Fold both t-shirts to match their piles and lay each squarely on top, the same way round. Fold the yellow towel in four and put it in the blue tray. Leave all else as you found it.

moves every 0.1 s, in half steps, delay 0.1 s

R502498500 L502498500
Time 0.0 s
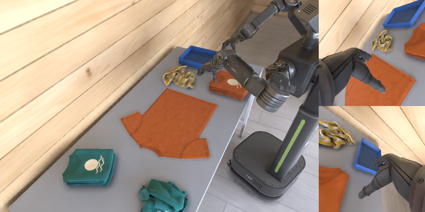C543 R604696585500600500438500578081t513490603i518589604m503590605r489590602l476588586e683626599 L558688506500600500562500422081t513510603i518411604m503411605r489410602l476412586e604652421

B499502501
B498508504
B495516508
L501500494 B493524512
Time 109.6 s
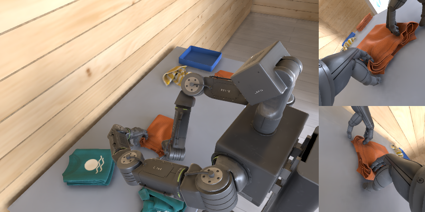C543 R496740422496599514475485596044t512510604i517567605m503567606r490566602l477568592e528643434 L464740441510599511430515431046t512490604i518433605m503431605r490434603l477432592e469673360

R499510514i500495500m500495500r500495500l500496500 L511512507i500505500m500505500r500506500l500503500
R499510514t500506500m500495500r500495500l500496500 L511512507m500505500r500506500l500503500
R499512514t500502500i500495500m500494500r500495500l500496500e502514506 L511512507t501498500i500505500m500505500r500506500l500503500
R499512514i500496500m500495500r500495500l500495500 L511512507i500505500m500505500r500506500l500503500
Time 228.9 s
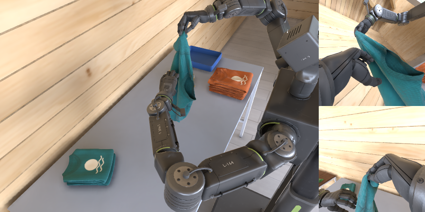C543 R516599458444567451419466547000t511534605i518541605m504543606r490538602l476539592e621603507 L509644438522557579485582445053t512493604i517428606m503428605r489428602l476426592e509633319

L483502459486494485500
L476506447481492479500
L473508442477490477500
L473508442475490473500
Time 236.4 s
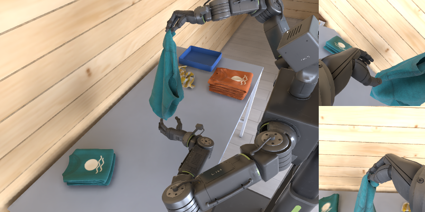C543 R504599465431567473439466572000t511534605i518541605m504543606r490538602l476539592e611596499 L502683425478504598598500522053t512493604i517428606m503428605r489428602l476426592e509661323

R502498499501502502500
hold
hold
hold
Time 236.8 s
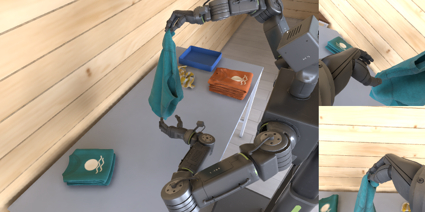C543 R503599465430567474440466572000t511534605i518541605m504543606r490538602l476539592e611595499 L502683426475504597597500525053t512493604i517428606m503428605r489428602l476426592e508663326

hold
hold
hold
hold
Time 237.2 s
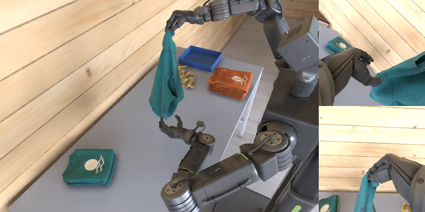C543 R503599465430567474440465572000t511534605i518541605m504543606r490538602l476539592e611595499 L502683426475504597597500525053t512493604i517428606m503428605r489428602l476426592e508663326

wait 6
L504496507t500498500r500502500l500502500
L505494516t500492500i500503500m500502500e498510513
L503492524t500498500i500501500e498516520
L501492530t500494500i500502500m500502500e499520522
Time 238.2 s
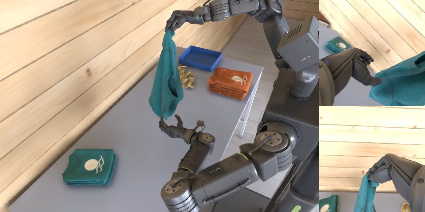C543 R503599465430567474440465572000t511534605i518541605m504543606r490538602l476539592e611595499 L502683427475504597597500525051t513491604i517429606m503428605r489429602l477428592e508664327

L500492532t500502500e497520527
L501492534e497518530
L500494535e497518530
L498496536t500502500e498520532
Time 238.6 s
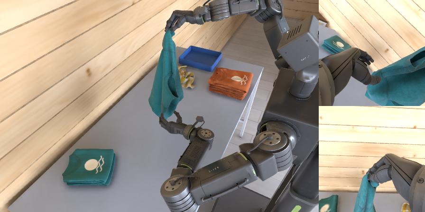C543 R503599465430567474440465572000t511534605i518541605m504543606r490538602l476539592e611595499 L502682432475504597597500525047t512489604i517430606m503430605r489430602l476428592e507667331

L498496536e499520531
L495498535e501522530
L497498534e502522527
L493500532e503520524
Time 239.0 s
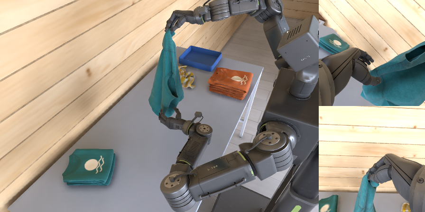C543 R503599465430567474440465572000t511534605i518541605m504543606r490538602l476539592e611595499 L501681438475504597597500525049t512491604i517430606m503430605r489430602l476428592e507670335

L494500529e504520523
L494500525e504518519
L499500517
hold
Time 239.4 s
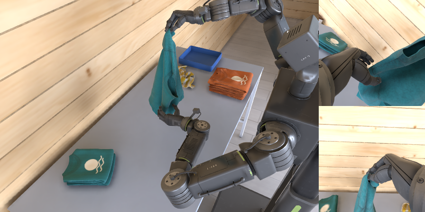C543 R503599465430567474440465572000t511534605i518541605m504543606r490538602l476539592e611595499 L500681443475504597597500525049t512491604i517430606m503430605r489430602l476428592e508673339

hold
L502498499
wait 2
Lt500495500i500504500m500505500r500505500l500504500
L501498502e504510500
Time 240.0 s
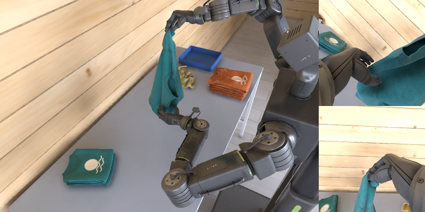C543 R504599465430567474440465572000t511534605i518541605m504543606r490538602l476539592e611595499 L499681444475504597597500525049t512491604i517430606m503430605r489430602l476428592e508674340

Lt500495500i500505500m500505500r500505500l500504500e506514499
Lt500496500i500505500m500505500r500505500l500504500
L502500499t500496500i500506500m500505500r500505500l500504500
Lt500496500i500506500m500505500r500506500l500504500
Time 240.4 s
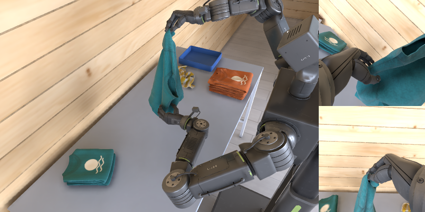C543 R503599465430567474440465572000t511534605i518541605m504543606r490538602l476539592e611595499 L499681445475504597597500525038t512486604i517436606m503436605r489436602l476434592e509676340

Lt500496500i500506500m500505500r500506500l500504500
Lt500496500i500506500m500505500r500506500l500505500
Lt500496500i500506500m500505500r500506500l500505500
Lt500496500i500506500m500505500r500506500l501505500
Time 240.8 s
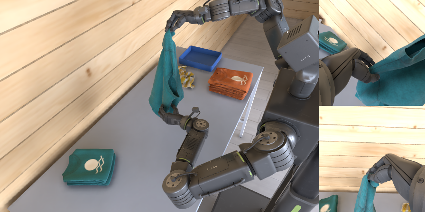C543 R503599465430567474440465572000t511534605i518541605m504543606r490538602l476539592e611595499 L499681445475504597597500525026t513481604i517443606m503442605r489443603l476439592e509676340

Lt500496500i500506500m500505500r500506500l501506500
Lt500496500i500507500m500505500r500506500l500506500
Lt500496500i500507500m500505500r500506500l500505500
Lt500495500i500507500m500505500r500506500l500506500
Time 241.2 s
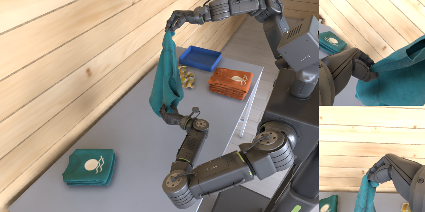C543 R503599465430567474440465572000t511534605i518541605m504543606r490538602l476539592e611595499 L499681445475504597597500525015t513477604i517451606m503448605r489450603l477446592e509676340

Lt500495500i500507499m500505500r500506499l500506500
Lt500495500i500507498m500505500r500506499l500506500
Lt500495500m500505500r500506500l500506500
Lt500494500m500506500l500506500
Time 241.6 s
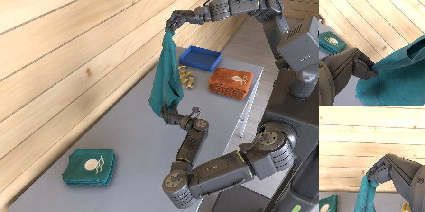C543 R503599465430567474440465572000t511534605i518541605m504543606r490538602l476539592e611595499 L499681445475504597597500525003t513472605i518459605m503454606r489458602l477453592e509676340

Lt500493500m500506500l500505500
Lt500492500
Lt501489497i499505498m500503498
Lt503476490i498513494m501507496
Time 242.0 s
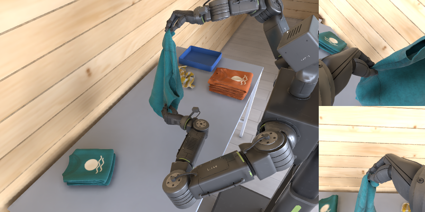C543 R503599465430567474440465572000t511534605i518541605m504543606r490538602l476539592e611595499 L499681445475504597597500525000t512470606i518458605m503459607r489462603l476459592e509676340

Lt505466482i497519491m501511494
Lt505464480i496520490m501512494
Li495519490
L503498501m500512493
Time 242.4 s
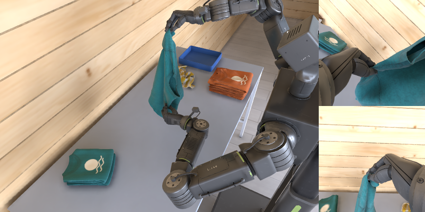C543 R503599465430567474440465572000t511534605i518541605m504543606r490538602l476539592e611595499 L499681445475504597597500525000t512468605i519459605m504459606r489462603l476460592e509676340

Le506512499
L501498502
Le508518498
hold
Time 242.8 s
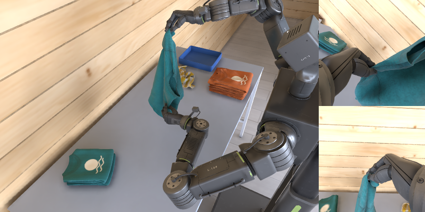C543 R503599465430567474440465572000t511534605i518541605m504543606r490538602l476539592e611595499 L499681445475504597597500525000t511467605i519459605m503459606r489462603l476460592e509677340

hold
hold
hold
hold
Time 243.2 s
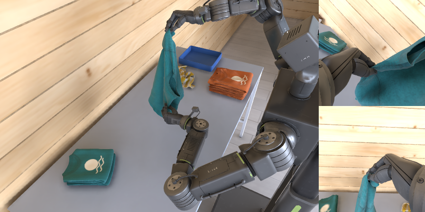C543 R503599465430567474440465572000t511534605i518541605m504543606r490538602l476539592e611596499 L499681445475504597597500525000t511467605i519459605m503459606r489462603l476460592e510678339

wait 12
R506500503 L500498496500508500500
R510504508502498496500 L496498493500516500500
R512506512 L494498490498522501500
R513506513504496495500e513502506 L493496488498524501500
R513506513507496496500 L492494486498526501500
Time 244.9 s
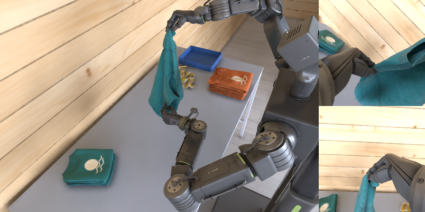C543 R504599466431568474439466572000t511534605i518541605m504543606r490538602l476539592e612596500 L499681445481504598598500519000t511467605i519459605m503459606r489462603l476460592e510677336

R514506515507496496500 L492492486498528501500
R515506517507496496500 L491490484498528501500
R515508517507496496500 L491490484498530501500
R515508517507496496500 L490488483498532501500
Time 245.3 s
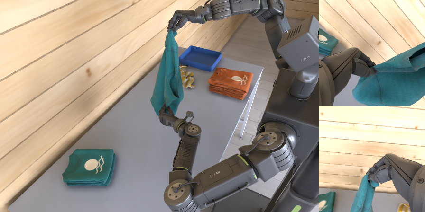C543 R506601469433570475437465569000t511534605i518541605m504543606r490538602l476539592e614597501 L498680443495505600600500505000t511467605i519459605m503459606r489462602l476460592e510672328

R516510516509496495500 L488484484498532501500
R516510516508496493500 L487482482498534501500
R517510518508496493500 L487480482497534499500
R517510518509496495500 L486478480497534499500
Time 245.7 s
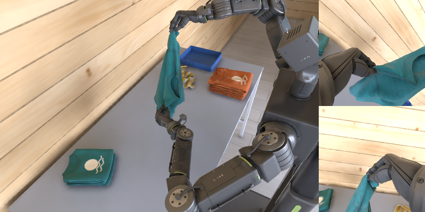C543 R508603472436573476434463566000t511534605i518541605m504543606r490538602l476539592e617598502 L496678440513505599599501487000t511467605i519459605m503459606r489462602l476460592e511667321

R517512518509496495500 L486478480498536501500
R517514518509496495500 L486476480498536501500
R517514518507496496500 L486474480498536501500
R517514518509494495500 L486472480497536499500
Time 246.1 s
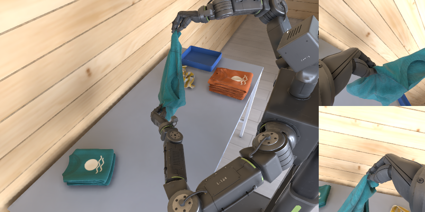C543 R511605475438576478432463563000t511534605i518541605m504543606r490538602l476539592e619600504 L494675437532506594595501468000t511467605i519459605m503459607r489462602l476460592e513664316

R517516518510494497500 L486472480497538499500
R518516519510494497500 L485470479497538502500
R518516519510494497500 L485468479497538502500
R518518519509494495500 L484462477494536506500
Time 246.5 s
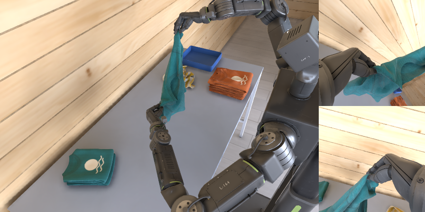C543 R513607478441578480429461559000t511534605i518541605m504543606r490538602l476539592e622602506 L492671434551508586586500449000t511466605i519459605m503459607r489462602l476460592e514667314

R518518519509494495500e518508508 L484458477492532510500
R518518519510494497500 L485446474486526515500
R519518517510494497500 L484434472480522521500
R518520515510494497500 L484424470477520523500
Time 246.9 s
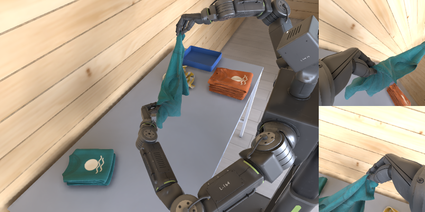C543 R516611481443580482426460554000t511534605i518541605m504543606r490538602l476539592e625604508 L490665430565514574575501434000t511466605i519459605m503459607r489462602l476460592e513666316

R518520515510496497500 L483418471476518526500
R516520516510496497500 L485418474476518526500
R515522514510494497500 L487418478476516526500
R516522511509494495500 L492426482477514528500
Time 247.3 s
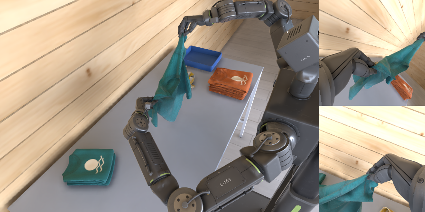C543 R518614484445582485424458550000t511534605i518541605m504543606r490538602l476539592e628606509 L487653425570532564567501426000t511466605i519459605m503458607r489462602l476460592e510657317

R516524511509494495500 L495436487480508528500
R515522510509494495500 L499444491483502531500
R515524510510494497500 L500450493487494533500
R514524508510494497500 L503454494490490534500
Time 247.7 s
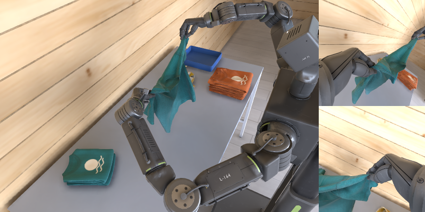C543 R520618486448584488422458546000t511535605i518541605m504543606r490538602l476539592e630608511 L485643423567550555563502422000t511466605i519459605m503458607r489462602l476460592e508649320

R514524508507494496500 L504456495493490535500
R511524507507494496500 L504458495493490535500
R511526507507496496500 L504460495493490535500
R511526507508496498500 L505462497492490533500
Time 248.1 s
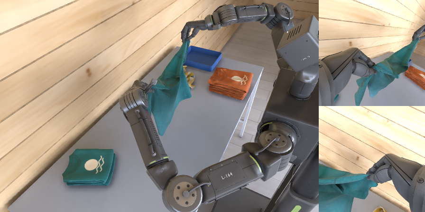C543 R522622487450586490419458541000t511535605i518541605m504543606r490538602l476539592e631611512 L485636422553564555566510425000t511466605i519459605m503458607r489462602l476460592e508644320

R511526507508496498500 L505464497492488533500
R510524506508494498500 L505466497493490532500
R512526505507494496500 L505470497493490532500
R509526504507496496500e506506503 L505474497492490530500e503474498
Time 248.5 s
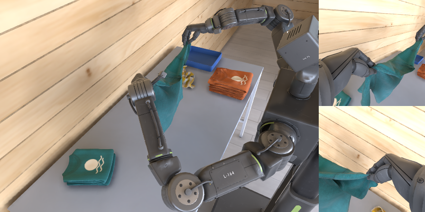C543 R523627489451587492418457537000t511535605i518541605m504543606r490538602l476539592e633613513 L485631422537575555567519429000t511466605i519459605m503459607r489462602l476460592e508640319

R509524504507496496500e506506503 L505476497494490529500
R509524504507496496500e505504501 L505478497493490527500
R508522502506496499500 L506482499493492527500
R508522502506496499500 L506484499492492526500
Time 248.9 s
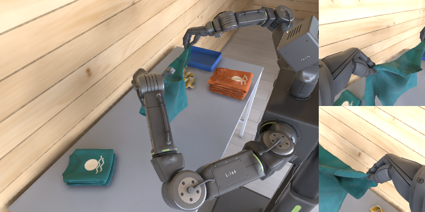C543 R525631490454588494416458533000t511535605i518541605m504543606r490538602l476539592e634614513 L485627421521582553567527431000t511466605i519459605m503459607r489462602l476460592e509636319

R506524503505496497500 L506486499494492525500
R506522503505496497500 L506490499495492524500
R505520501505496497500 L506492499496492521500
R504514500 L504494500497496515500
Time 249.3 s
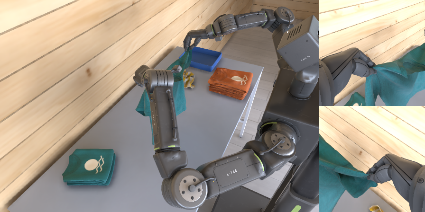C543 R526635490455589496414458530000t511535605i518541605m504543606r490538602l476539592e635616514 L485625421507586551566534433000t511466605i519460605m503459607r489462602l476460592e509634319

hold
hold
hold
hold
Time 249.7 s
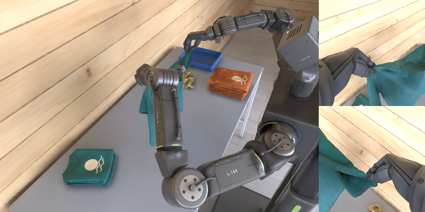C543 R526637491455589497414458529000t511535605i518541605m504543606r490538602l476539592e635617514 L485625421500587550565538434000t511465605i519460605m503459607r489462602l476460592e509633319

hold
hold
hold
hold
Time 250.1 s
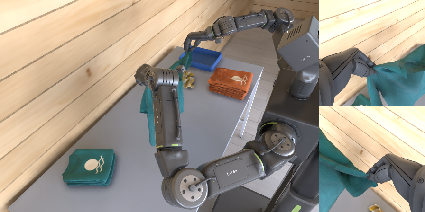C543 R526637491456590497414458529000t511535605i518541605m504543606r490538602l476539592e635617514 L485625421500587550565538434000t511465605i519460605m503459607r489462602l476460592e509633319

hold
hold
hold
R503506498494498501500 L506492506502496499500
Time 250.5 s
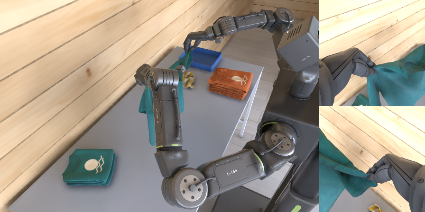C543 R526637491456590497414458529000t511535605i518541605m504543606r490538602l476539592e635617514 L485625421500587550565538434000t511465605i519460605m503459607r489462602l476460592e509633319

R503516498489496502500 L510484513504492495500
R502524496485496502500 L514478520508488493500
R501528497483494503500 L516474523509486492500
R499532494479494503500 L515474526511486491500
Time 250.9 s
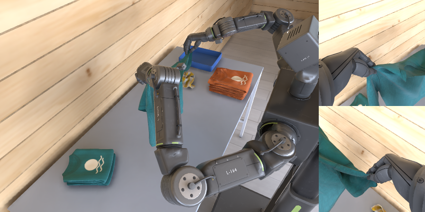C543 R526639490455589492414459529000t511535605i518541605m504543606r490538602l476539592e636618515 L486623423500586551568537437000t511465605i519460605m503459607r489462602l476460592e508632320

R497536490479492503500 L515472526511484491500
R497538488477492504500 L516472528512484488500
R496540486477492504500 L519472528512482488500
R495540484474492504500 L519474528513482487500
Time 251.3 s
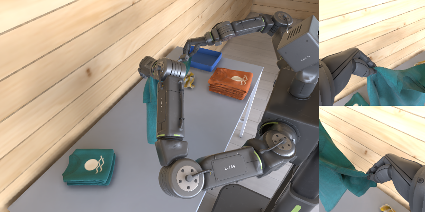C543 R525644489454587480413461530000t511535605i518541605m504543606r490538602l476539592e636622516 L488619427500583556575537445000t511465605i519460605m503459607r489462602l476460592e507630324

R494542482474492504500e494520506 L519476528513482490500
R493544481474492504500e493514504 L516478528513482490500
R492544479474492504500e491518505 L516480528513480490500
R491544477473494502500e487520505 L518482527514478492500
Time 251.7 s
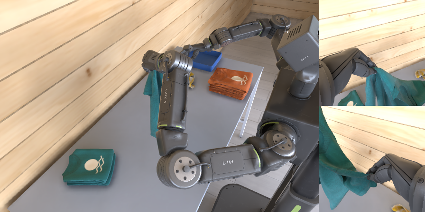C543 R524651486454582466413464532000t511535605i518541605m504543607r490538602l476539592e636626517 L490615432499579562582535456000t511465605i519460605m503459607r489462602l476460592e506628329

R490544476472494500500 L518482527513476495500
R488546472472496500500 L517484525512476497500e501468530
R487546470472498500500 L517484525511476498500e505460525
R487544466474500499500 L516486523509476499500e508456525
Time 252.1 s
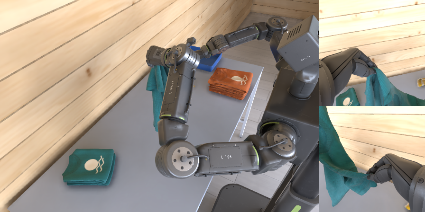C543 R522658482454575453412468534000t511535605i518541605m504543607r490538602l476539592e634629518 L493612437494574567588535469000t511465605i519460605m503459607r489462602l476460592e505624334

R486542464473500497500 L517488520509478499500e507460528
R485540463474500499500 L514488520509478499500e507464528
R483540464476500498500m501487493 L514490520511478498500e507466528
R483540464477500500500 L513492518510480497500e507468528
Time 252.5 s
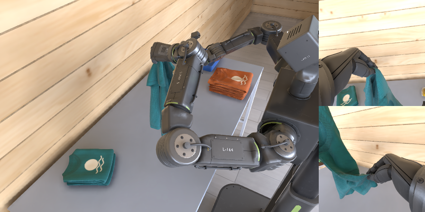C543 R519665476455568442411474538000t511535605i518541605m504543607r490538602l476539592e630634519 L494610441486571569592535482000t511465605i519460605m503459607r489462602l476460592e507618338

R483536464478500499500 L514492515509480499500e509468527
R484534465478500499500 L513494513508482498500e510470524
R485530467481500500500 L511496510506484499500e509474523
R491520477 L507496508e506482515
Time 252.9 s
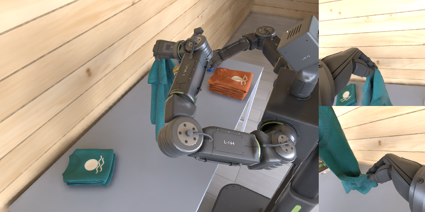C543 R516671470456560434411480541000t511535605i518541605m502542607r490538602l476539592e625641519 L496609444479568571594535494000t511465605i519460605m503459607r489462602l476460592e508612342

R496510486493500500500 L504498502503494501500
hold
hold
L503498498500500500500
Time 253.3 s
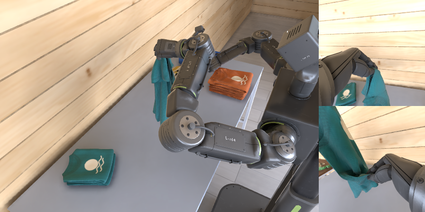C543 R515674468456557430411483542000t511535605i518541605m502542607r490538602l476539592e623645519 L496609446476566571594535499000t511465605i519460605m503459607r489462602l476460592e509610344

hold
Rt506529485i498485493m502491495r499503500l499503500
Rt503508496i499502500m501507500r499512502l497513502
Rt502481500i500522501m500523499r497528501l499528501
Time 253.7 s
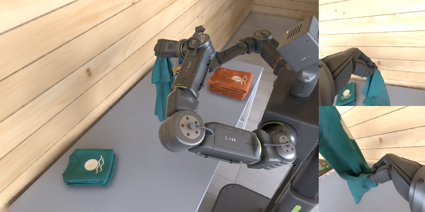C543 R515674468456557430411483542000t511535605i518541605m503543607r489539602l476540592e623645519 L497609446476566571594534499000t511465605i519460605m503459607r489462602l476460592e509610344

Rt502473500i500529500m499523499r499526500l501528500
Rt502470500i500527499m500518499r501517499
Rt500484500i500513499m500511499r502508499l502508498
Rt500495499r502505499l501504499
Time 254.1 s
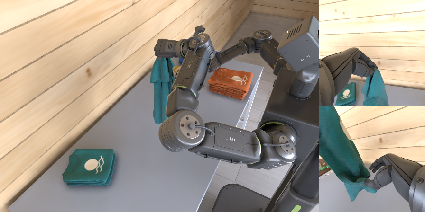C543 R515674468456557430411483542042t513512605i518568606m503566606r488566603l476569593e623645519 L497609446476566571594534499000t511465605i519460605m503459607r489462602l476460592e509610344

Rr501504499
Rt500501500i500499500
hold
hold
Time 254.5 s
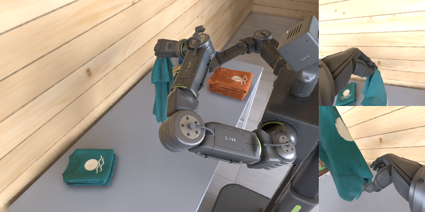C543 R515674468456557430411483542052t513507604i518572606m503572605r490571602l476573592e623645519 L497609446476566571594534499000t511465605i519460605m503459607r489462602l476460592e509610344

hold
hold
hold
hold
